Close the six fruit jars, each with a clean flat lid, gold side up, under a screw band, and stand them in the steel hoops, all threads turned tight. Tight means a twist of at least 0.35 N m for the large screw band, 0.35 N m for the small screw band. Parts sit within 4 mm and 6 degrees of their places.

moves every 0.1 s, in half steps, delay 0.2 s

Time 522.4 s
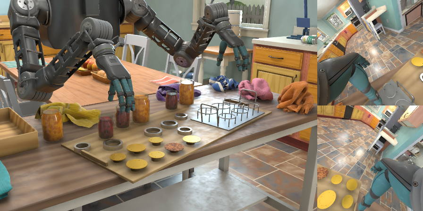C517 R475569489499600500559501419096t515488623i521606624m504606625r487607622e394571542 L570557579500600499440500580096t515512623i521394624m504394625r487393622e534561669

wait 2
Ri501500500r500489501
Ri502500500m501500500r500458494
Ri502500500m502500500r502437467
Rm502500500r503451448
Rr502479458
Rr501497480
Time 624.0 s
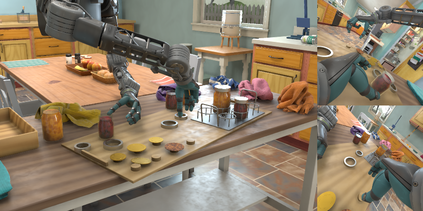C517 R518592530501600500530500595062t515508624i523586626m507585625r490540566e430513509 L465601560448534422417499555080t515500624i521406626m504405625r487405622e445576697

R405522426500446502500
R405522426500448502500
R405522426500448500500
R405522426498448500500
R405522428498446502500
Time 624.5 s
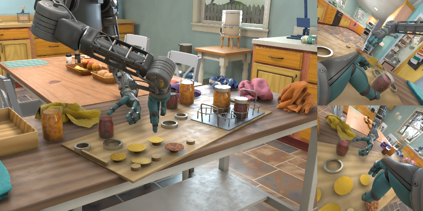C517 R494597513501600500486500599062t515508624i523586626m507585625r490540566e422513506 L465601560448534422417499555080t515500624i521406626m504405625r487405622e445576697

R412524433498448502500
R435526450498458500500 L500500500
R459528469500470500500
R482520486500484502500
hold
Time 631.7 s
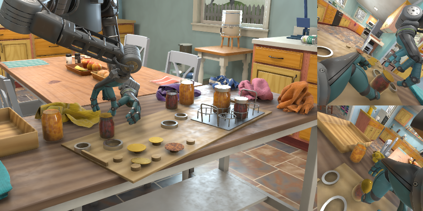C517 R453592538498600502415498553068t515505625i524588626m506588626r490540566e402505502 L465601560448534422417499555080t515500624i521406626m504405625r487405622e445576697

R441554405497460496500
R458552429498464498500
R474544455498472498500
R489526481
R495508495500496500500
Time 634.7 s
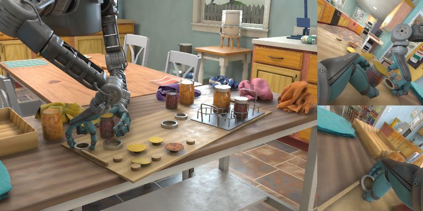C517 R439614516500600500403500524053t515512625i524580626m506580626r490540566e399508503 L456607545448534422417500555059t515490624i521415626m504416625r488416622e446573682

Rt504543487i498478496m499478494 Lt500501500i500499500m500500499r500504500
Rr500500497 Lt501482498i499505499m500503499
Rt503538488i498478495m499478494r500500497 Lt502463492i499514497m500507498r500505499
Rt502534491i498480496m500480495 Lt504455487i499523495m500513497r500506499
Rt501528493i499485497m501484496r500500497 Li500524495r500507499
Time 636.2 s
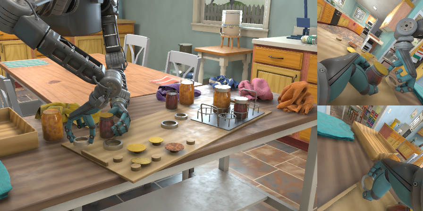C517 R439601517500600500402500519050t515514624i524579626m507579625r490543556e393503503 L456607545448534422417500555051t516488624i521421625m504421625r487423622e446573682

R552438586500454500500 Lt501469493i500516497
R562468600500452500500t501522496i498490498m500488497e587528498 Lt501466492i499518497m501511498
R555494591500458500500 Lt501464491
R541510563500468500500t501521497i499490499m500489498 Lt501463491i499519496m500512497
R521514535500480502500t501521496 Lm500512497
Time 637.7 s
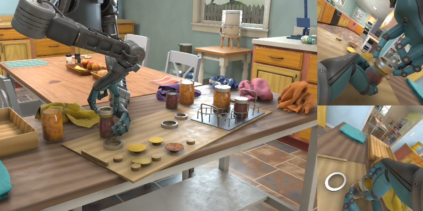C517 R455592544500600504404501472050t515515624i524579626m506579626r490543556e413510504 L456607545448534422417500555051t515488624i521421625m504421625r488423621e446573682

R500514500
R500512500
R500508500
hold
hold
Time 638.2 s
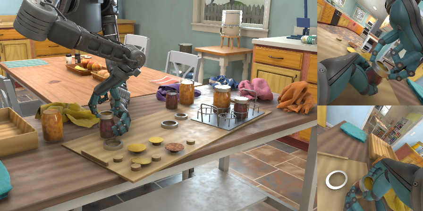C517 R456595544500600504404501472050t515514624i524578625m506579625r490543556e414511504 L456607545448534422417500555051t515488624i521421625m504421625r488422621e446573682

hold
R496506501500528500500
R496506499500560500500
R496506499500582500500
R496506501502596500500t503521497i498492499
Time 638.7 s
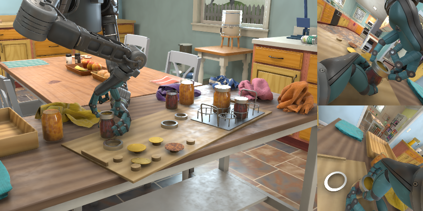C517 R456595543501600504400501500050t514514624i524578625m506578625r490543556e412511504 L456607545448534422417500555051t515488624i521421625m504421625r488422621e446573682

R494506501502602500500
R494506499500604500500t504521497
R494506501500604500500t504522497
R494506501500604500500
R494506501500602500500t504523496i499491499m501489497
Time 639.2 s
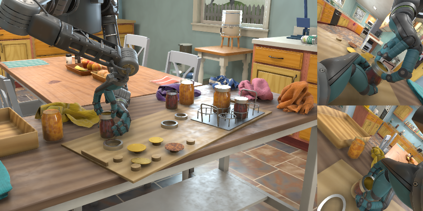C517 R455595544504600501441501581050t514513624i523578625m506578625r490543556e399505503 L456607545448534422417500556051t514488624i521421625m504421625r488422621e446573682

R494506501500602500500 L498500500
R494506501500604500500
R494506501500604500500t504524496e431460515
R494506501500604500500 Lt503464491i500518497r499505500
R494506501500600500500
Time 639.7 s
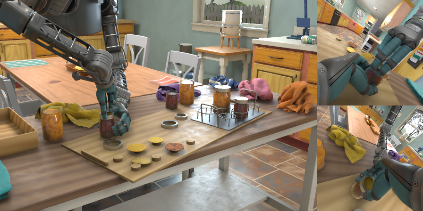C517 R455595544504600498522501598050t514514624i523578625m506579625r490543556e381495505 L456607545448534422417500556051t514488624i521422625m504421625r488422621e446573682

R492506501500580502500t504524496
R494506501500556502500
R494506501500544500500e491486505
R494506503500530500500
Rt505524495i499489498m500487497
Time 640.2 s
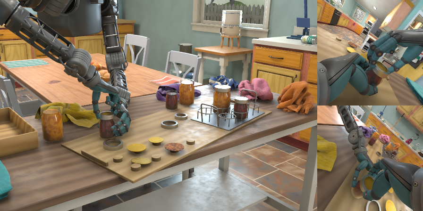C517 R455595543502600496579501561050t514514624i524579625m506579625r490543556e373487508 L456607545448534422417500556051t515488624i521421625m504421625r487423622e446574682

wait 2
Rt503515498i499494500m500492499
Rt500502500i500499500m500499500
Rt500498500i500502500m500502500 Lt503465492r501505499
Rt500496500i500503500m500503500
Rt501492500i500507500m500507500r500499502
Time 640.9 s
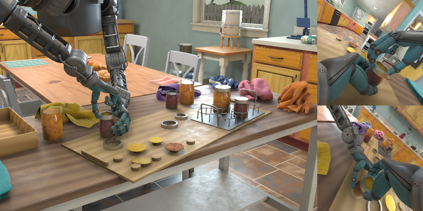C517 R455596544502600496580501559053t513513624i524580625m506581625r490543556e373487508 L456607545448534422417500556051t515488624i521421625m504421625r487423622e446574682

Ri500508500m500508500r500499505
Ri500505500m500505500r500499505
Rt501499500m500501500r500499506
Rr500499505
Rr500499504
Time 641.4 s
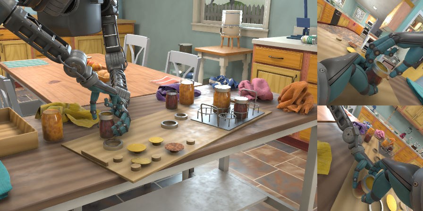C517 R454596544502600496581501559068t514505624i524588625m506589625r490541562e373487508 L456607545448534422417500555051t515488624i521421625m504421625r487423622e446573682

R500500498500494500500
R500500498500478500500r500500501
R500500498500466500500
R500498500500456500500
R500498500500434502500
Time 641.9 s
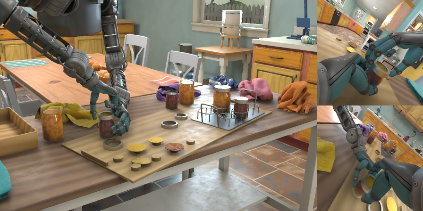C517 R454596543502600496569501573068t515506624i524588625m506588625r490540566e374488508 L456607545448534422417500555051t515488624i521421625m504421625r487423622e446573682

R502498500502410502500
R504498497502400500500
R504500497500398500500
R502502498500398502500
R502500498498398502500
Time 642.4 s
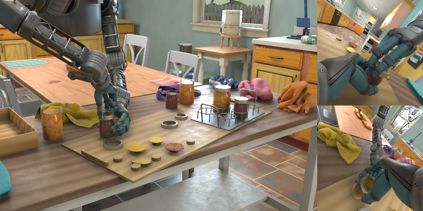C517 R454596543503600500490501600068t515506624i524588625m506588625r490540566e385497504 L456607545448534422417500555051t515488624i521421625m504421625r487423622e446574682

R502500498498398500500
R502502498498398500500
R502502500498398502500e571534502
R502502500496398503500
R502500500496398501500
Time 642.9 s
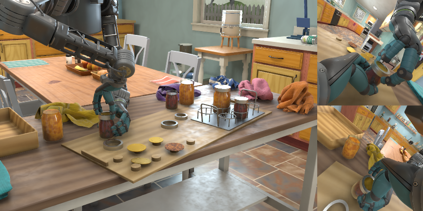C517 R455596544501600502418500558068t515506624i524588625m506588625r490540566e403508503 L456607545448534422417500555051t515488624i521421625m504421625r487423622e446573682

R500502500496402501500 Lt501465492i499517497
R502502500496414501500e539512507
R502500502498430500500
R502500500498460500500
R500500500500486500500
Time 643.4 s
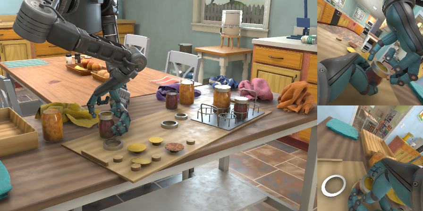C517 R455596544500600500403500474068t515506624i524588625m506588625r490540566e415512504 L456607545448534422417500555051t515488624i521421625m504421625r487423622e446573682

R500500500
hold
Rt500507500i500493500m500494500
R502500502t500505500i500497500m500498500
R505498503t501519499i499491500m500492499r500500498
Rt500504500i500495500m500495500r500500501
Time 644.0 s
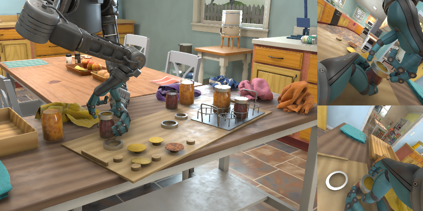C517 R455596544500600500404500472061t515509624i524584625m506585625r490540566e415513505 L456607545448534422417500555051t515488624i521421625m504421625r487423622e446573682

Rt500498500i500495500r500500501
Rt500510499i500494500m500496500r500500501
R500498500500504498500t502530494i499487499m500489498r500500497
R502500500500528498500t504544486i498480496m500482495
R502500500500556500500i498479496r500500497
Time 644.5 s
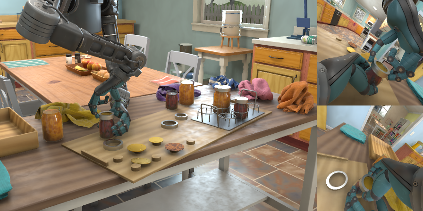C517 R456596544500600500404500472051t515514624i524580626m506581625r490540566e415513505 L456607545448534422417500555051t515488624i521421625m504421625r487423622e446573682

R500500498500580502500t504539488i497478496m499481495r500500497
R500500498500594500500t503531492i498482497m500484496
R500500498500600500500t503523495i498487498m500489498r500500497
R500502500500602500500t502514498i498491499m500493499r500501497
R500502500500602500500t502511498i498493499m500495499
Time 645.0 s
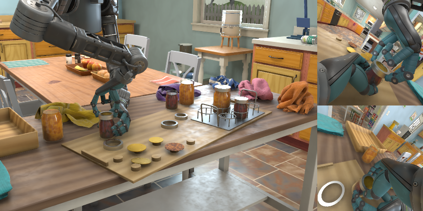C517 R456596544500600500407500536049t514516624i525580626m506580625r490540561e407510503 L456607545448534422417500555051t515488624i521421625m504421625r487423622e446573682

R500502500502600500500t502503500i499497500m500499500r500501497
R500502500502600500500t502508500i499495500m500497500r500501499
R500502500500600500500t502515498i499492499m500494499r500501501
R500502502500600500500t502526495i498487498m500489498r500500501
R500502502500602498500t503535491i498482497m500485496
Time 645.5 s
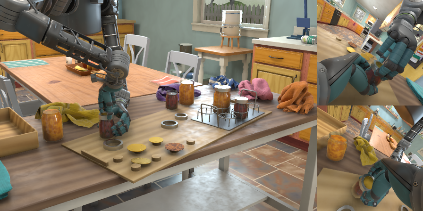C517 R456596543499600500485500599051t516515625i524580626m506580625r490542558e390501503 L456607545448534422417500555051t515488624i521421625m504421625r487423622e446573682

R502502502500602498500t503534491i498483497r500500499e435460515
R502502502502598500500t503531492i498484498m500487497r500501498
R502502502502582498500t503529493i498486498m500488497
R502504502500566498500t502526494i498487498m500490498
R504502501500542498500t502523495i498488498m500491498
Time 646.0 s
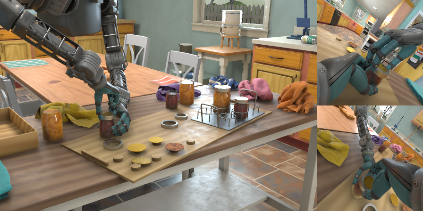C517 R456596543499600500563501578049t515515624i524580625m506579625r490543557e375490507 L456607545448534422417500555051t515488624i521421625m504421625r487423622e446573682

R505502503502518498500t502521497i498490499m500493499
Rt502519497i498491499
Rt502519497m500494499
R502502502t502518497i499492499
Rt501509499i500496499m500497499
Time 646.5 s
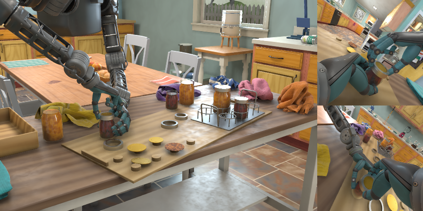C517 R456596543500600500581500558050t515514624i524579625m506579625r490543556e374487508 L456607545448534422417500555051t515488624i521421625m504421625r487423622e446573682

Rt500499500i500501500m501500500
Rt500498500i500502500m500502500
Rt500497500i500505500m500505500
Rt500492500i500508500m500510500r500499503
Rt500492500m500507500r500498506
Rt500495500r500497507
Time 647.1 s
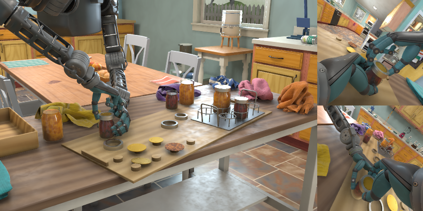C517 R456596543500600500581500559061t515508624i524585625m506585625r490543557e375487508 L456607545448534422417500555051t515488624i521421625m504421625r487423622e446573682

Rt500500499r500499505
Rt500502500r500500504
hold
R500500500498486500500
R500500502498462500500
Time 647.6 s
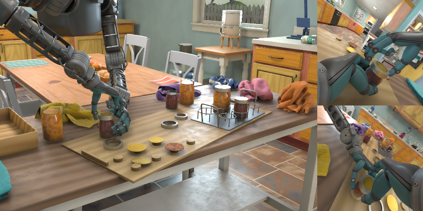C517 R456596543500600500581500559068t515505624i524588625m506588625r490541565e375487508 L456607545448534422417500555051t515488624i521421625m504421625r487423622e446573682

R502500502500444500500
R504500501502422500500
R503500504500400500500
R503500504500388500500
R500500502500386500500
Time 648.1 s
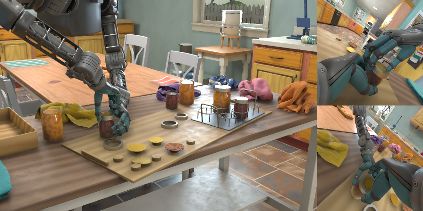C517 R456596544500600500533500595068t515505624i524588625m506588625r490541566e382495505 L456607545448534422417500555051t515488624i521421625m504421625r487423622e446573682

R500500502500386500500
R498502502498386500500
R498502502498386500500
R498500500498386500500 Lt500465492i500517497m501512497
R498500498498386500500e568528507
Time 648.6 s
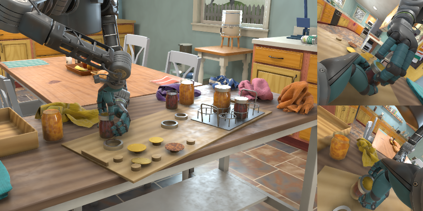C517 R456596545500600501426499567068t515505624i524588625m506588625r490541566e401507503 L456607545448534422417500555051t515488624i521421625m504421625r487423622e446573682

R498502500498388498500
R500502498498400498500e547512508
R498502500498418500500
R500500500498450500500
hold
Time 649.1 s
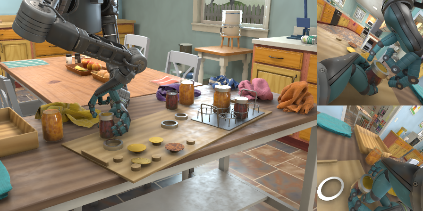C517 R455596545500600501401500484068t515505624i524588625m506588625r490541566e415512504 L456607545448534422417500555051t515488624i521421625m504421625r487423622e446573682

hold
R501500496t500505500i500495500m500495500
R505498493t500512500i500488500m500488500
Rt500512500i500488500m500488500
Rt500511500i500489500m500489500
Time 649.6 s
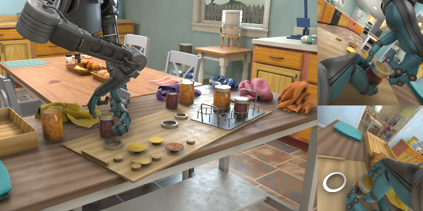C517 R456596544500600500402500481053t515513624i524581625m506581625r490541566e415513505 L456607544448534422417500555051t515488624i521421625m504421625r487423622e446573682

Rt500506499i499497499m500498499
R502500500500504498500t502524495i498489498m500490497r500500498
R502500500500530498500t503539488i498482496m500483494r500500497
R502500500500560500500t504541487i498478496m500480494
R502500498500586500500t505543486i497475495m500476493r500500497
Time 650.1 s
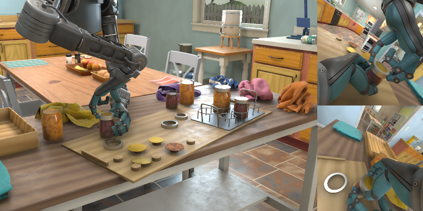C517 R456596544500600500400500490049t515516624i524580625m506579625r490541564e414512504 L456607545448534422417500555051t514488624i521421625m504421625r487423622e446573682

R502500498500602500500t505542486r500500497
R500502498502608500500
R502502500502608500500r500500497
R502502500500608500500t505540487i497477495m499479493
R502502500500610500500
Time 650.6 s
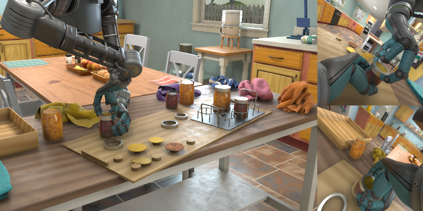C517 R456596543500600500431500573048t514516624i524579625m506579625r490541560e402507503 L456607544448534422417500555051t515488624i521421625m504421625r487423622e446573682

R500502500502610500500r500501498
R500502500502606498500
R502502500500592498500 Lt502465491
R504502499500576500500t504541487r500501499e453472510
R506502499502546498500 Li500519497m500513496e498500500
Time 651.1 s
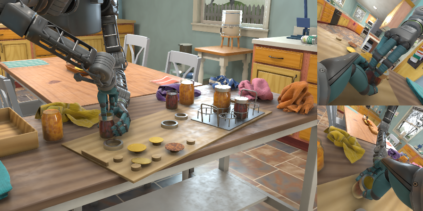C517 R455597543499600499528501596048t511516624i525578625m506579625r490542557e384496504 L456607545447534422417499556051t514487624i521421626m504420625r487422622e446573682

Rt512540488i497479496r500501499 Lt503463490i500522496m500516496
R506502499t515538489i496481496m499479494 Lt503463490i499524495m500517495
Rt516536490i496482496m499480494 Lt503462489i499525495r500507499
Rt513527495i497486498m499485497 Lt502471494i499519497m500513497r500505499
Rt504509499i499495499m500495499 Lt501490499i500506499m500505499r500502500
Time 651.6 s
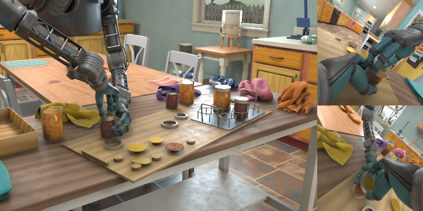C517 R455597543500600500540500592048t508516624i526578625m507579625r490543556e380493505 L456607545447534423418499557051t514485624i522420626m504419625r487421622e448573682

Rt499499500i500501500m500501500 Lt501501500i500499500m500499500r500499500
Rt499497500i500503500m500503500 Lt500503500i500497500m500497500r500497500
Rt499496500i500505500m499505500 Lt500504500i500495500m500495500r500495500
Rt504489500i499511500m499510500r500498505 Lt500511500i500490500m500489500r500490500
Rt506492500i498508500m500505500r500499505 Lt501509500i500494499m500493499
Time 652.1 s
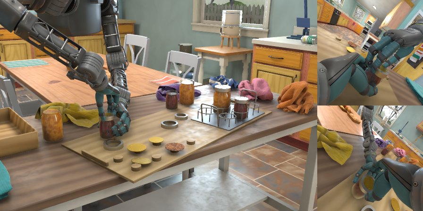C517 R456597543500600500540500591057t507511624i526582625m507584625r490543556e380494505 L456607545448534422417500556060t514490624i522415626m504415626r487416622e447573682

Rt506496500i498503500r500499505 Lt501505500m500498499r500496500
Rt504501500m500499500r500499505 Li499501500m500502500
Rr500499505 Lt500499500
Ri499499500
Rt501501500
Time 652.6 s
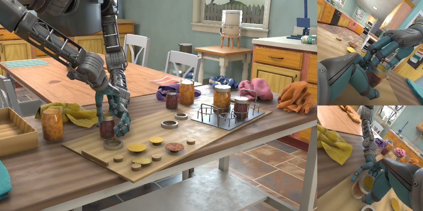C517 R456597543500600500540500591067t514505624i524588625m506588625r490540565e380494505 L456607545448534422417500555071t515497624i521410626m504411625r487410622e446573682

Rr500500501
R500502500t500507500i500494500m500494500 L503498504
R498508500t500513501i500488500m500488500 L510494517
R496516501t500513501i500488500m500488500 L523486533e521504537
Rt501504500i500499500m500499500 L535472552e538504557
R496508501t502521496i499493499m500495498r500500498 L543460565e540504571
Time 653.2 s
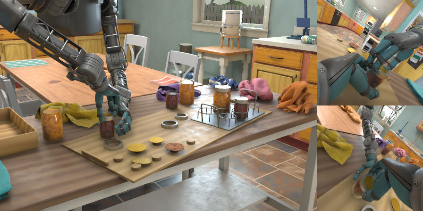C517 R456598543501600500540499592051t514513625i524579626m506579626r490540566e381494505 L459605549448534422417500555071t515496624i521411626m504411625r487410622e448574686

R496508501t504537490i498485497m499487495r500500497 L539442561e525502567
R496506503500500502500t504542486i498479496m499481494r500500497 L531424546e513500551
Rt505541487r500500497 L521412533e507500533
Rt506543485i498476495m500478494r500500497 L516408526e503502522
Rr500500497 L513406522e504500514
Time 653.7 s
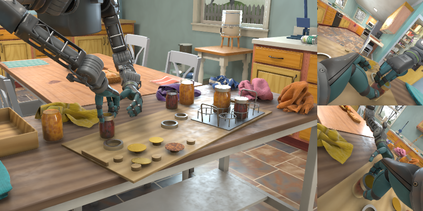C517 R456599543500600500540500591049t514516624i524580625m506579625r490541563e381494505 L468588562448535422417500555071t515496624i521411626m504411625r487410622e454575701

R498502502m500479494r500500497 L513410520e509498507
R498492502t505541486i498477495m500480494r500501497 L510426515500500502500e510496503
R498474502t505538488i498478496m500481495r500501497 L508448511e508498501
R500440502t504536489i498479496m500482495e467482511 L503472506e504498501
R502412500t504534491i498481497m500483496r500501498 Le502498502
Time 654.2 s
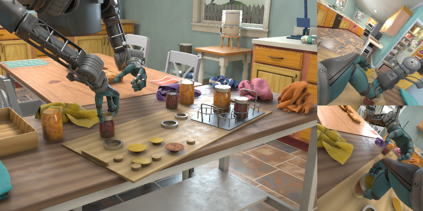C517 R455597543500600500540500592049t515516624i524580625m506579625r490541558e380493505 L471567567448535422417499555071t515496624i521411626m504411625r487410622e455574703

R500396498500504500500t503533491m500484496
R502394500500508500500t502532492i498482497m500485496r500501499
R514396500500514500500t502531492
R532402500500518500500t502530492
R559422500502520500500t502531492
